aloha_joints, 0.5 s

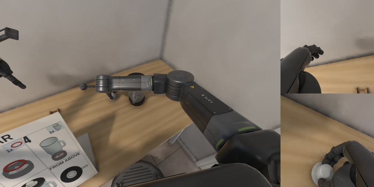R joints 77 1 -91 77 40 -82 87, 522 90 33, 0 0 -100, 100 -9 0, 27, tips 15 27 124, 24 69 125, 6 70 125, -10 40 64, -21 39 58. L joints 118 69 -104 104 66 -92 78, 476 432 250, 0 0 -100, -70 -72 0, 96, tips 16 27 114, 21 -121 114, 4 -121 116, -12 -122 112, -28 -116 94. Torso joints 354. Base. Head -10 49. Camera 73 -10 543, 64 -11 -76, -17 -99 0
[2.066, 1.197, -1.822, 1.820, 1.151, -1.603, 1.353, 1.00, 0.016, 0.027, 0.114, 0.021, -0.121, 0.114, 0.004, -0.121, 0.116, -0.012, -0.122, 0.112, -0.028, -0.116, 0.094, 1.339, 0.012, -1.595, 1.351, 0.697, -1.432, 1.513, 0.29, 0.015, 0.027, 0.124, 0.024, 0.069, 0.125, 0.006, 0.070, 0.125, -0.010, 0.040, 0.064, -0.021, 0.039, 0.058, 0.354, 0.000, 0.000, 0.000, -0.170, 0.850]

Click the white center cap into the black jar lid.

[2.066, 1.197, -1.822, 1.820, 1.151, -1.603, 1.353, 0.99, 0.015, 0.027, 0.114, 0.021, -0.121, 0.115, 0.004, -0.121, 0.116, -0.012, -0.122, 0.112, -0.029, -0.118, 0.091, 1.366, 0.017, -1.568, 1.370, 0.720, -1.463, 1.498, 0.12, 0.016, 0.042, 0.120, 0.023, 0.060, 0.123, 0.006, 0.058, 0.122, -0.010, 0.040, 0.059, -0.021, 0.040, 0.054, 0.354, 0.000, 0.000, 0.000, -0.170, 0.850]
